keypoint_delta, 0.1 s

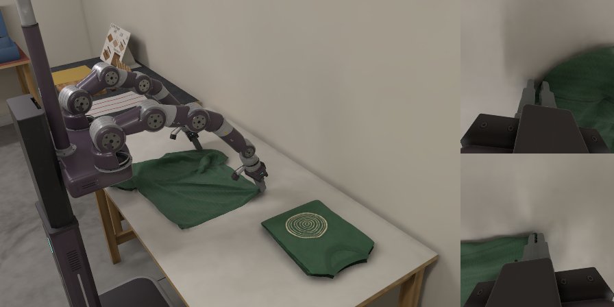R 67 1104 1613, 27 95 15, 61 -5 -79, 3. L -228 1114 2014, 33 94 9, 36 -4 -93, 13. Base. Camera 1137, -3 50 87, 100 6 0

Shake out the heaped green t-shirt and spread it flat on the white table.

R500500500503500496498501503 L504498500488506507488502507 B500500500
